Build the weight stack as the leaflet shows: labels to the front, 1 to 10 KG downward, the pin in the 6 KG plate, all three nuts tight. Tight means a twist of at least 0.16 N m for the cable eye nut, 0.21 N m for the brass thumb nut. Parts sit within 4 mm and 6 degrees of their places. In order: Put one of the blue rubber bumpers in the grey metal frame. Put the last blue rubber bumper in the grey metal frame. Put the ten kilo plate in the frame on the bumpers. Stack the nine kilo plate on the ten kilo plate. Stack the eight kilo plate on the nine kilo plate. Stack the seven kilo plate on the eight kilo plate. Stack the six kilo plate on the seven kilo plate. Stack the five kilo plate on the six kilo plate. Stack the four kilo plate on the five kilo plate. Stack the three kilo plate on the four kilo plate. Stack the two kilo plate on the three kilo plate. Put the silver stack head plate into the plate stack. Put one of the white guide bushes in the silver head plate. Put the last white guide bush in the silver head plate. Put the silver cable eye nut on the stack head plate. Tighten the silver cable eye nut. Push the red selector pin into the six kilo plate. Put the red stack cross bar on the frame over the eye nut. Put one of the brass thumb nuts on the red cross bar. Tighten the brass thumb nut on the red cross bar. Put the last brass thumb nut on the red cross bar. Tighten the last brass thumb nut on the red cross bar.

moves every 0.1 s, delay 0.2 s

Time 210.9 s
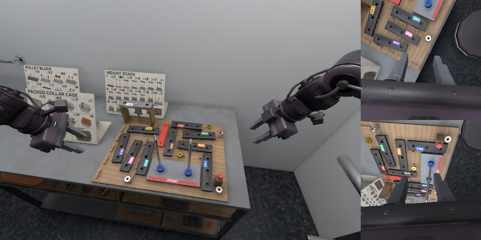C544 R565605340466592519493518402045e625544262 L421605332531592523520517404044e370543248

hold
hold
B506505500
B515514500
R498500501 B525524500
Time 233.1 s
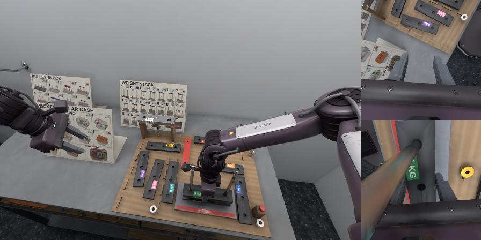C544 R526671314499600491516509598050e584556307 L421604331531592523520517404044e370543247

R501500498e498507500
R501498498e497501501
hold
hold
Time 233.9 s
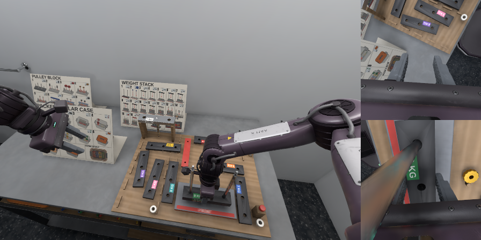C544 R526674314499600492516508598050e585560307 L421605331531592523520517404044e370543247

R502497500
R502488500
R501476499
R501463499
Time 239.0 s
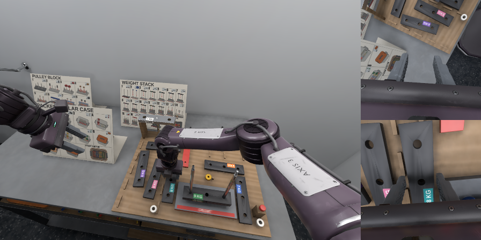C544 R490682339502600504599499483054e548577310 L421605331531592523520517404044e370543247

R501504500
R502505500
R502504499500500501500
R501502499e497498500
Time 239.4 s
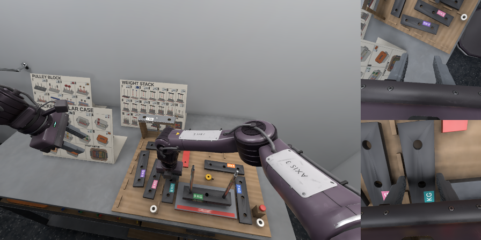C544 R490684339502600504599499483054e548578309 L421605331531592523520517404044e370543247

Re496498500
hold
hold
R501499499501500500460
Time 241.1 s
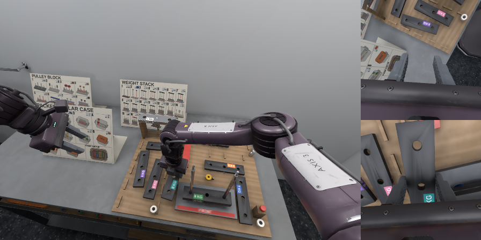C544 R498668337502600504591500458050e563569311 L421605331531592523520517404044e370543247

R527453493499527501500e525456500
R527454493499527501500e523455496 Le501499503
R527454492499527501500e521456492
R528453493499528501500e521455488
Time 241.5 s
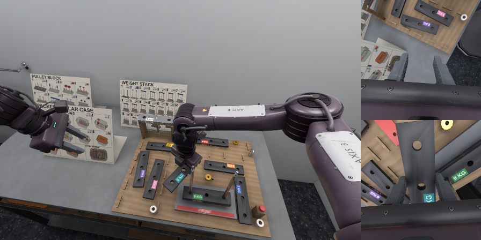C545 R509649334502600503566501425050e575551310 L421605331531592523520517404044e370543246

R528453493499528501500e520456484
R528454493500527501500e521458480
R527455493500527501500e521468479
R524458490499528501500e521473478
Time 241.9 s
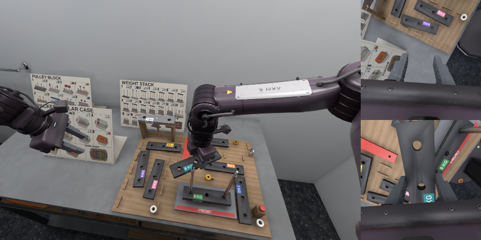C544 R521630331501600501528501404050e586532303 L421605331531592523520517404044e370543247

R520464484499526501500e518473477
R514474474500517501500e515479479
R507484466500509501500e515489483
R502493468e508497491
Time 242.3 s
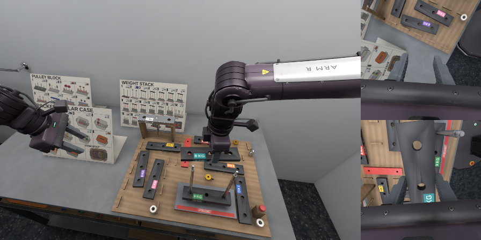C544 R530616327501600500492500400050e593524295 L421605331531592523520517404044e370543247

R499498477e503500497
R499499489e500501500
R499497497e498501501
Re500500500
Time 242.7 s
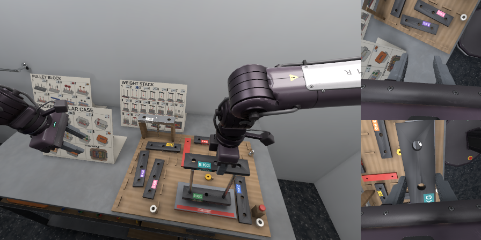C544 R531613314500600500484500401050e598521291 L421604332531592523520517404044e370543248

hold
hold
hold
R500497497
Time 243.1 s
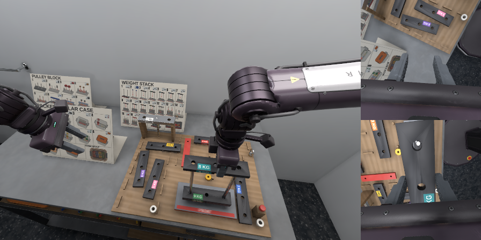C544 R531613314500600500484500401050e598521290 L421605331531592523520517404044e370543247

hold
hold
R501497499
R501502499
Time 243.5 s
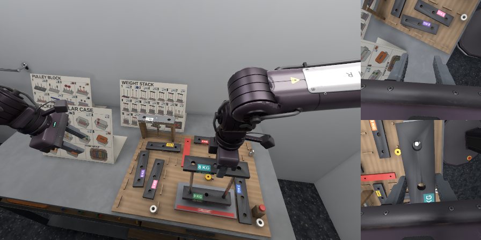C544 R531613313500600500484500401050e598521290 L421605331531592523520517404044e370543247

R501508499500501500500
R501512499
R501513500
R501509499
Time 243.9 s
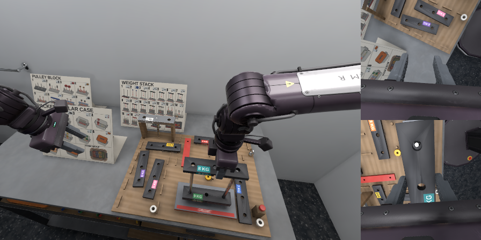C544 R531617314501600500483500401050e597523292 L421605331531592523520517404044e370543247

R501505498
R500506498e497502503
R500510498501500501500e495504504
R501517499502500500500e496507506
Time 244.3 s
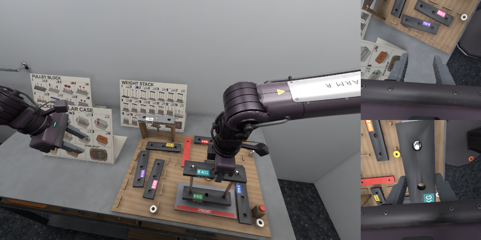C544 R531622314501600500483500401050e597525293 L421605331531592523520517404044e370543247

R501524499503500500500e494512509
R501531499505500500500e492516511
R501536498507500500500e491519512
R501540498e492529513
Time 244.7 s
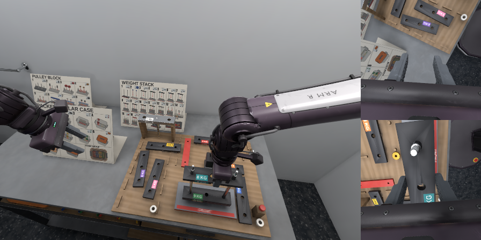C544 R531635314502600505483505402050e594531298 L421605331531592523520517404044e370543247

R501542498e494536512
R500543499
R501541499e496535507
R501532498e500531503
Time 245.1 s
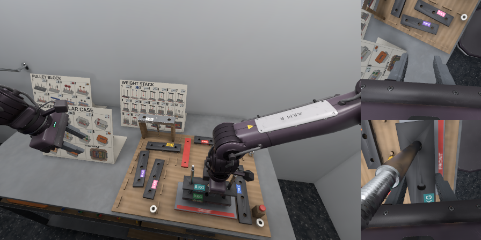C544 R531655314502600508483508402050e591545304 L421605331531592523520517404044e370543247

R501522498
R501513498
R500507498
R500501499
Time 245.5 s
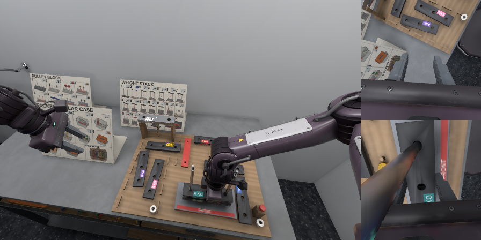C544 R531668314502600508483508402050e590555305 L421604331531592523520517404044e370543247

hold
hold
hold
hold
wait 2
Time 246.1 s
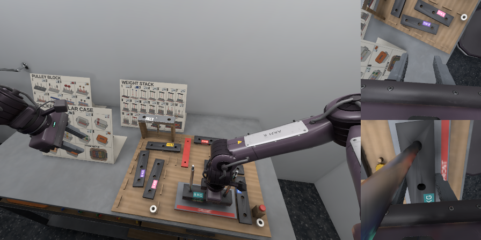C544 R531669314502600508483508402050e590555305 L421604331531592523520517404044e370543247

R500500500501500500510
R500500500501500500508
hold
R501498499
R502493498
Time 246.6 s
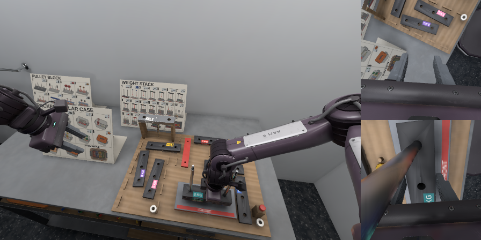C544 R531669314502600509483509402060e589556306 L421604331531592523520517404044e370543247

R502483499
R501471499
R501460498
R503457504e509474493
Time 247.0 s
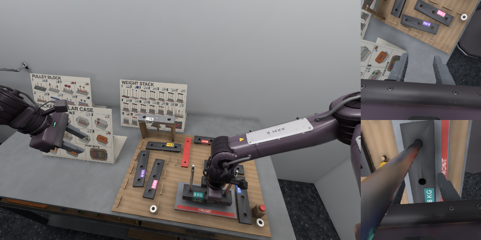C544 R531662314502600509483509402058e591552304 L421604331531592523520517404044e370543247

R505460516499500500500e506475493
R507473531498500500460
R510491545498500500460
R514504553499500500460
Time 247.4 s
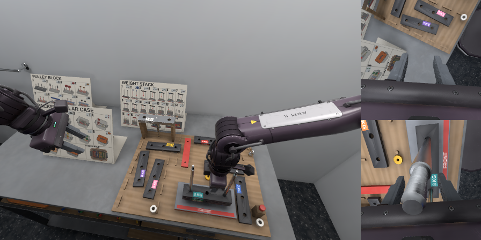C544 R533645322502600508483508402058e595542301 L421605332531592523520517404044e370543248

R518510553499500501500e491504506
R525517538499500501470
R534526514499500500500
R539532491499500500500
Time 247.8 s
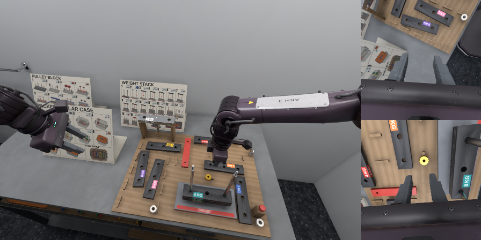C544 R541650343501600505483505402018e594544302 L421605331531592523520517404044e370543247

R537533473499500501500e529525482
R534532463499500501500e534529476
R532530460e531524473
R529527461499500500500e526518474
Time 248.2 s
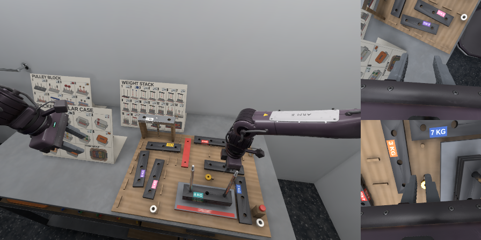C544 R556664334500600502483502401014e605554294 L421604331531592523520517404044e370543247

R525525464e521515476
R521520470499500500500e516510480
R515514478
R508508487
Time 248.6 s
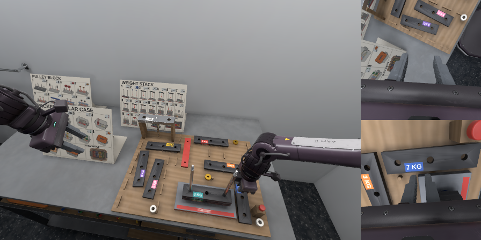C544 R568676318500600501483501401014e615561283 L421605332531592523520517404044e370543247

hold
R501500499
hold
R500499499
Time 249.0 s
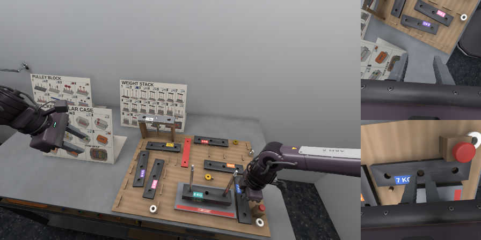C544 R570678315500600501483501401014e617561281 L421605332531592523520517404044e370543248

R500503499
R501512499499500500500
R501516499
R500513499
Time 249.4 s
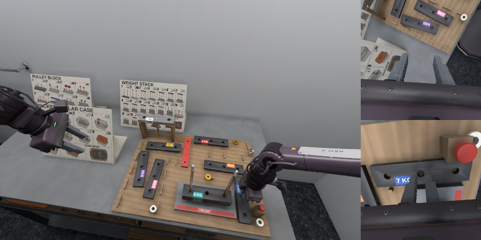C544 R570681315500600500483500401014e616563282 L421605332531592523520517404044e370543248

R500510500
R500508499
R502509499
R504511498
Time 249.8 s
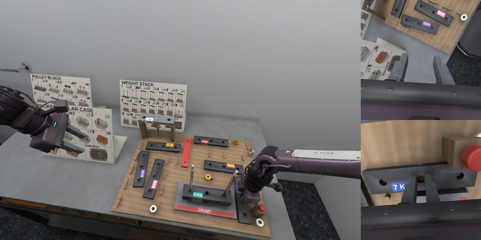C544 R570685316500600500483500401014e615565284 L421605332531592523520517404044e370543248

R507512498
R512512497
R514508497e505506492
R512500497e506504491
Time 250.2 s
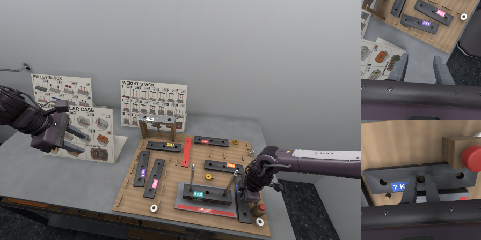C544 R571685316499600500484500401014e616565284 L421605332531592523520517404044e371543249

R504492497e504498495
R498484499
R496484499
R497491498500500500500
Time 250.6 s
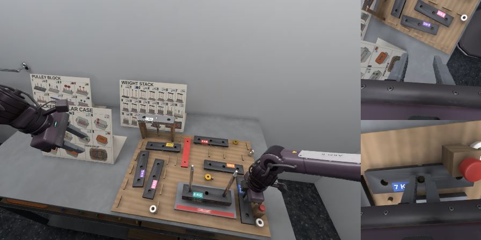C544 R572682315500600500483500401014e616564279 L421604332531592523520517404044e369543247

hold
hold
hold
hold
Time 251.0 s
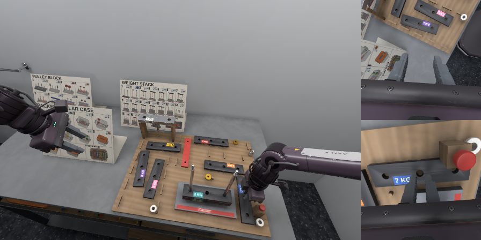C544 R572679315500600500483500401014e618564279 L421605332531592523520517404044e370543248

R500491500500499500500
R500483501500497500500
R501487501500487500500
R501496499500476500500
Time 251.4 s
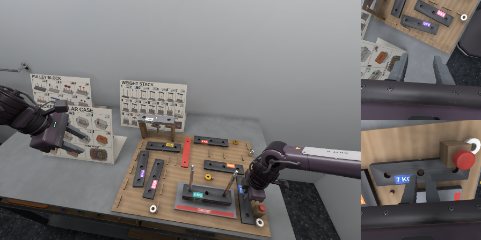C544 R572676315500600500485500401014e618562278 L421605332531592523520517404044e370543247

R500500500500473500500
R500501500500473500500
R501501500500474501500e498496504
R501501500501474501500
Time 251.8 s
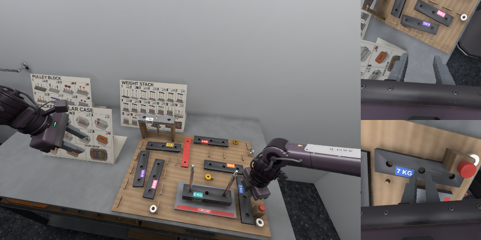C544 R572675316500600499524499403014e618561278 L421605332531592523520517404044e370543247

R501500500501473500500
R501501499500473500500
R500501500500474500500
R500502500500474500500e499505501
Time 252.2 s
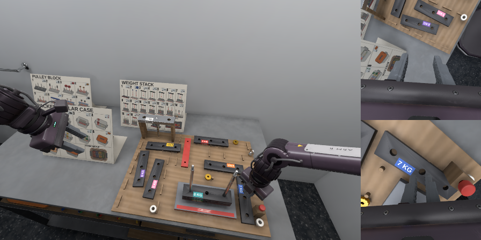C544 R572676316500600500561500421014e618560279 L421605332531592523520517404044e370543248

R501502500500474500500
R501502500501474500500
R501502501501474500500
R501502500500476500540
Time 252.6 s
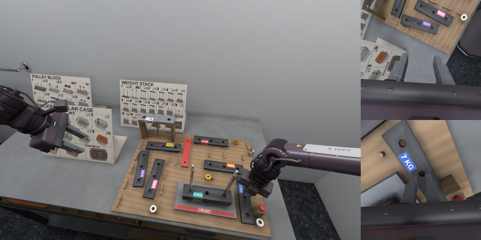C544 R572677317500600500588500452014e618561279 L421604332531592523520517404044e370543247

R500502500500480500540
R500501499500485500540
R501500499500492500540
R501500499500498500540
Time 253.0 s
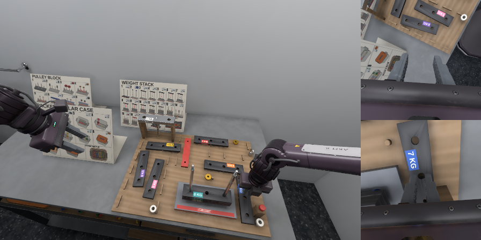C544 R573678317500600500598500481014e617561280 L421604332531592523520517404044e370543247

R500500499500500500534
hold
hold
hold
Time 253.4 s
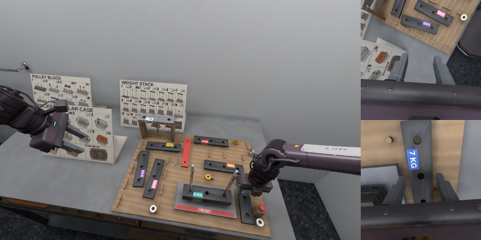C544 R573678317500600500599500484054e617561280 L421604332531592523520517404044e370543247

hold
hold
R501508499501500500500
R501517499
R501517498
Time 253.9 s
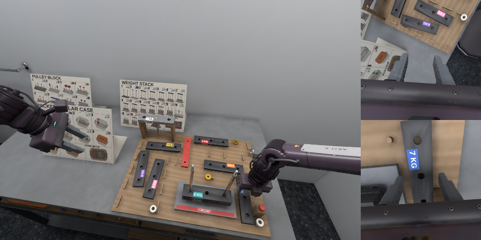C544 R573679317500600500599500483062e617561280 L421604332531592523520517404044e370543247

R500513499
R500510499
R500509499501500501460
R500505499501500501460
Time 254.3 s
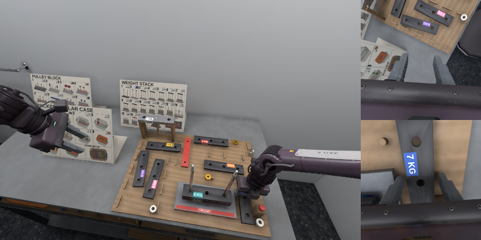C544 R573686317500600500599500483062e615564282 L421604332531592523520517404044e370543247

R500501499500500500460
hold
R500500499500500500460
R501500499500500500490
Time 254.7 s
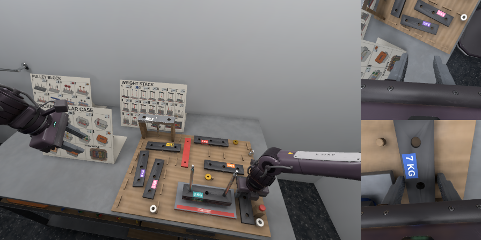C544 R573687317499600501599501484050e615565283 L421604332531592523520517404044e370543247

R501498499500500500490
R501488499500500500490
R501475499
R500463500
R500453499500498499500
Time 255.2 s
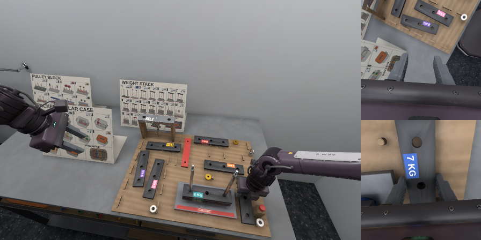C544 R573686316499600500599501483050e615564281 L421604331531592523520517404044e370543247

R499447499500492500500
R498447499500485500500e507480490
R496445500500479500500
R494441501500475500500
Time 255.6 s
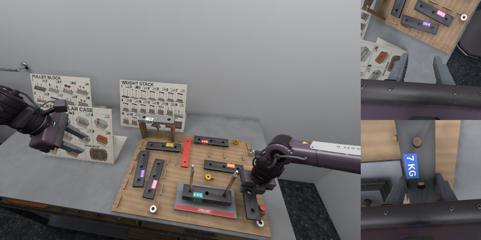C544 R573668316499600500599501488050e620558275 L421604331531592523520517404044e370543247

R493439500500474500500
R492439499501474500500
R489442499501474500500e498480500
R486446499500473500500e494473506
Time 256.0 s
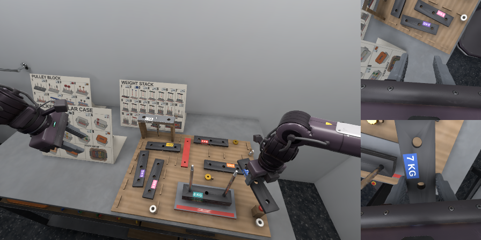C544 R570641316500600500596500529050e623549269 L421604331531592523520517404044e369543247

R481452499500473500500e489466510
R475458498500474500500e484460512
R468465498500474500500e479461516
R461473497501474500500e472463520
